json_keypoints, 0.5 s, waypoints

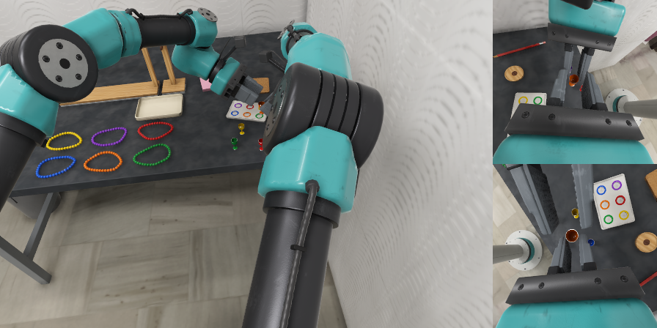R 796 5 917, -1 65 -76, 100 2 1, 17. L 795 46 950, 3 -87 -50, -100 -2 -1, 28. Camera 168 -217 1431, 61 29 -74, 37 -93 -6
{"right": {"points": [797.4, -73.5, 1007.9, 777.7, 4.2, 916.7, 814.6, 5.0, 916.9]}, "left": {"points": [792.3, 150.5, 1009.3, 771.5, 45.7, 949.6, 819.3, 46.9, 950.1]}}

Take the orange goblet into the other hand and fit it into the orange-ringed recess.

{"right": {"points": [798.0, -71.7, 1008.6, 778.1, 5.4, 917.1, 813.8, 6.4, 917.2]}, "left": {"points": [791.5, 137.6, 998.1, 770.9, 32.8, 938.4, 818.7, 34.1, 938.8]}}
